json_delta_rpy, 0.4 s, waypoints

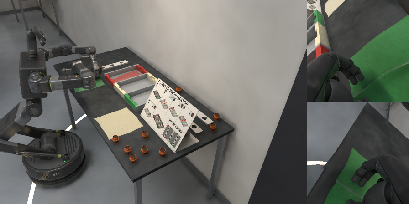R 312 101 32, 0 -2 -100, -16 99 -2, 32, tips 15 24 124, 24 70 126, 6 70 125, -10 40 66, -21 39 60. L 484 122 33, 0 1 -100, -16 99 1, 32, tips 15 -23 124, 23 -70 125, 6 -70 125, -10 -40 66, -21 -39 59. Base. Camera 256 -1842 1157, 29 76 -59, 93 -36 1

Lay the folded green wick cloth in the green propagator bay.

{"right": {"position": {"x": -0.1, "y": -0.8, "z": -17.9}, "rotation": {"roll": 1.1, "pitch": 0.2, "yaw": -0.4}, "thumb": {"thumb_x": 0.0, "thumb_y": 0.2, "thumb_z": 0.0}, "index": {"index_x": 0.0, "index_y": -0.1, "index_z": 0.0}, "middle": {"middle_x": 0.0, "middle_y": 0.1, "middle_z": 0.1}, "ring": {"ring_x": -0.9, "ring_y": 0.0, "ring_z": -0.4}, "little": {"little_x": -0.4, "little_y": -0.2, "little_z": -0.6}}, "left": {"position": {"x": 0.1, "y": -1.6, "z": -17.7}, "rotation": {"roll": -0.8, "pitch": -0.2, "yaw": 0.0}, "thumb": {"thumb_x": 0.1, "thumb_y": 0.3, "thumb_z": 0.1}, "index": {"index_x": 0.0, "index_y": -0.2, "index_z": 0.0}, "middle": {"middle_x": 0.0, "middle_y": -0.2, "middle_z": 0.1}, "ring": {"ring_x": 0.7, "ring_y": -0.1, "ring_z": 0.0}, "little": {"little_x": 0.2, "little_y": 0.0, "little_z": 0.1}}}
